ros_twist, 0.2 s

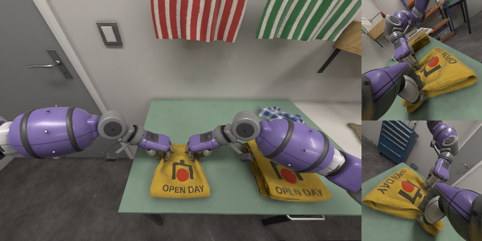R 411 -56 820, 2 9 -100, 10 99 9, 3, tips 14 34 125, 21 53 126, 4 53 125, -13 48 122. L 411 65 820, 1 -10 -100, -8 99 -10, 2, tips 14 -35 125, 22 -52 126, 4 -53 124, -13 -48 122. Base. Head 0 45. Camera 185 0 1249, 71 0 -71, 0 -100 0

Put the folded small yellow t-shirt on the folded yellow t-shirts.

right_twist: {linear: {x: 0.000, y: 0.000, z: 0.000}, angular: {x: 0.00, y: 0.00, z: 0.00}}
right_gripper: {position: 0.000}
right_thumb: {thumb_x: 0.011, thumb_y: 0.041, thumb_z: -0.026}
right_index: {index_x: -0.004, index_y: -0.026, index_z: -0.014}
right_middle: {middle_x: 0.001, middle_y: -0.012, middle_z: -0.008}
right_ring: {ring_x: 0.000, ring_y: 0.000, ring_z: 0.000}
left_twist: {linear: {x: 0.000, y: 0.000, z: 0.000}, angular: {x: 0.00, y: 0.00, z: 0.00}}
left_gripper: {position: 0.000}
left_thumb: {thumb_x: 0.000, thumb_y: 0.000, thumb_z: 0.000}
left_index: {index_x: 0.000, index_y: 0.000, index_z: 0.000}
left_middle: {middle_x: 0.000, middle_y: 0.000, middle_z: 0.000}
left_ring: {ring_x: 0.000, ring_y: 0.000, ring_z: 0.000}
cmd_vel: {linear: {x: 0.000, y: 0.000}, angular: {z: 0.00}}
head: {pan: 0.00, tilt: 0.00}
